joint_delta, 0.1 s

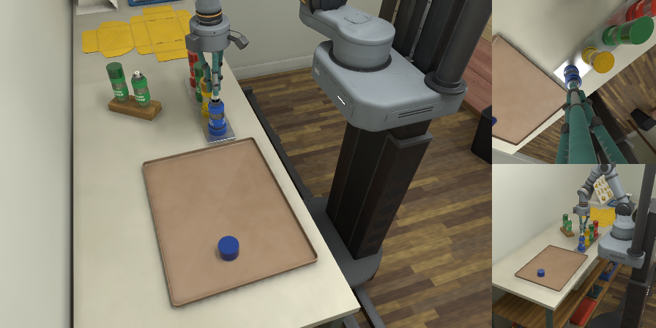R joints 73 -72 24 126 -10 35 -9, 401 -156 161, 0 -1 -100, 1 -100 1, 12. Torso joints 815. Base. Camera 588 718 766, -21 -67 -71, -95 31 0

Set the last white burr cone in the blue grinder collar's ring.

R503497519505507471508488 B500500500
